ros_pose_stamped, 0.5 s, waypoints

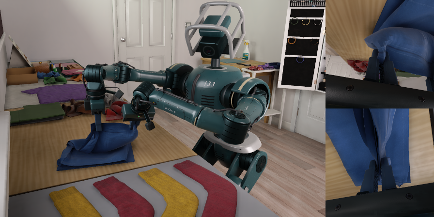R 552 -87 929, -4 -8 -100, 35 93 -9, 8. L 441 -17 931, -15 -62 -77, 95 -30 6, 4. Base. Camera 988 897 1337, -57 -76 -30, -80 60 1
right_pose: {position: {x: 0.5524, y: -0.0872, z: 0.9291}, orientation: {x: -0.177, y: -0.983, z: 0.041, w: 0.014}}
right_gripper: {position: 0.0078}
left_pose: {position: {x: 0.4412, y: -0.0173, z: 0.9306}, orientation: {x: 0.764, y: 0.551, z: -0.254, w: 0.220}}
left_gripper: {position: 0.0044}
base: {forward: 0.0000, left: 0.0000, turn_left: 0.000}

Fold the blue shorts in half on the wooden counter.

right_pose: {position: {x: 0.5595, y: -0.0676, z: 0.9032}, orientation: {x: -0.176, y: -0.981, z: 0.084, w: 0.019}}
right_gripper: {position: 0.0000}
left_pose: {position: {x: 0.4499, y: 0.0114, z: 0.9037}, orientation: {x: 0.763, y: 0.551, z: -0.256, w: 0.219}}
left_gripper: {position: 0.0000}
base: {forward: 0.0003, left: 0.0005, turn_left: 0.000}
